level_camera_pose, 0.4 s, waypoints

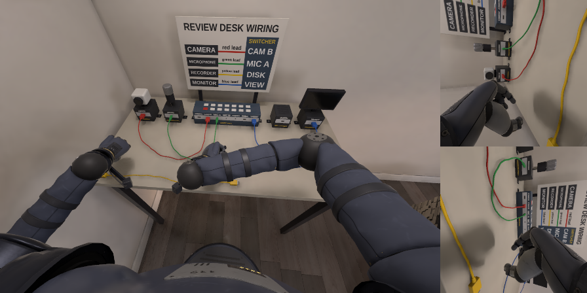R 15 509 330, 67 71 22, -30 -1 95, 19, tips 15 23 124, 15 71 125, 7 43 74, -10 40 66, -22 39 59. L -406 505 360, -63 72 29, -42 0 -91, 19, tips 15 -23 124, 15 -71 125, 6 -44 74, -10 -41 65, -21 -39 59. Camera 1428, 0 79 62, 100 0 0
R504627333567571522470499595019t500500500i500500500m500500500r500500500l500500500 L398626340437572529458500409019t500500500i500500500m500500500r500500500l500500500

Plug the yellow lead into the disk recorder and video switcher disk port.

R508631318570571496507499600019 L387631325430571505493500400019
